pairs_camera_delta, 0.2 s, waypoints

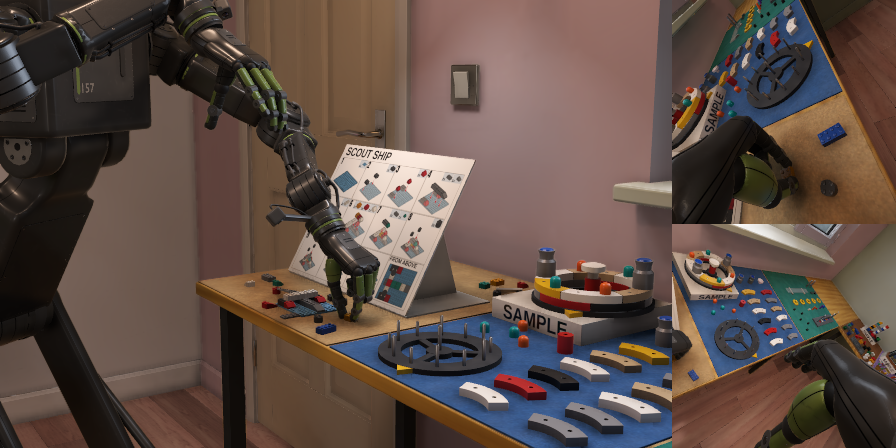R -132 -148 1250, 1 98 18, 91 7 -41, 96, tips 15 -12 123, 21 106 124, 4 106 125, -13 107 122, -28 104 102. L 23 151 1458, 1 98 18, -75 -11 66, 3, tips 14 -32 125, 16 -57 126, 6 -44 67, -9 -40 59, -21 -39 54. Base. Camera 416, -1 -98 -17

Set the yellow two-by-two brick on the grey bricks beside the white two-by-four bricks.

R: position x=+1 y=+0 z=+0 rotation rx=-0.1 ry=+0.0 rz=+0.0 | L: position x=-7 y=-21 z=+7 rotation rx=-0.3 ry=-8.0 rz=-1.4 grip=-3 thumb thumb_x=+2 thumb_y=-17 thumb_z=-6 index index_x=+3 index_y=+15 index_z=-6 middle middle_x=+0 middle_y=+0 middle_z=-4 ring ring_x=+0 ring_y=-1 ring_z=-2 little little_x=+0 little_y=-1 little_z=-2 | base forward=+0 left=+0 turn_left=+0.0
